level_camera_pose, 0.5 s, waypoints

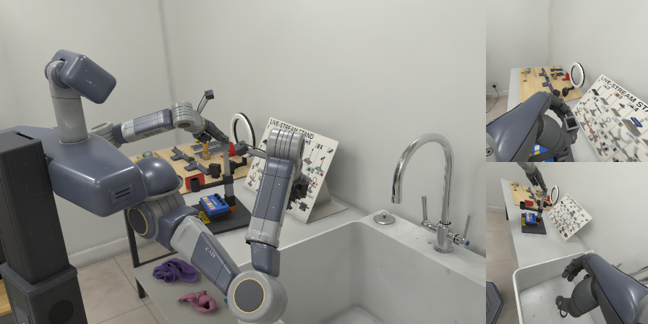R 49 536 1073, -17 98 6, 32 0 95, 35, tips 15 22 125, 23 71 125, 7 72 125, -10 41 66, -22 39 59. L -110 536 1636, 65 72 25, 37 -1 -93, 21, tips 15 -27 124, 24 -64 125, 6 -64 125, -10 -43 56, -22 -42 51. Base. Camera 828, -3 36 93, 100 8 0
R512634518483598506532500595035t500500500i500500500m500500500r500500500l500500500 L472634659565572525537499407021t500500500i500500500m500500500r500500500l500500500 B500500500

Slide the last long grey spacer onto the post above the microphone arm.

R512634518483598506532500595036l500500499 L472637659566571524535499406007t501485496i499507498m500508497
